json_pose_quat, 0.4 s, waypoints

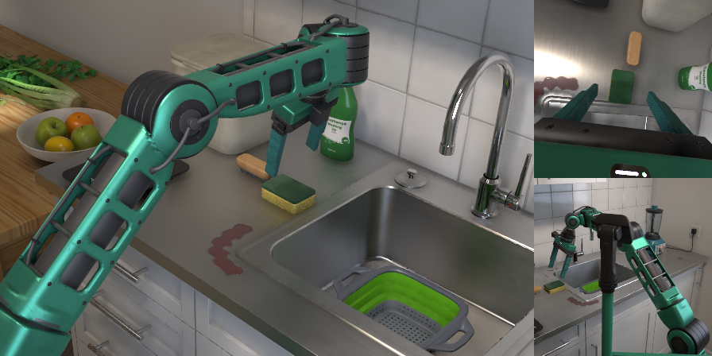R 692 536 113, -12 31 -94, 71 69 14, 104. Camera 592 -807 840, 3 86 -50, 100 -2 3
{"arm": {"position": [0.692, 0.536, 0.113], "rotation": [0.117, -0.374, -0.912, -0.123], "gripper": 0.104}}

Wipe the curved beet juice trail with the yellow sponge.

{"arm": {"position": [0.693, 0.535, 0.098], "rotation": [0.114, -0.374, -0.912, -0.122], "gripper": 0.084}}
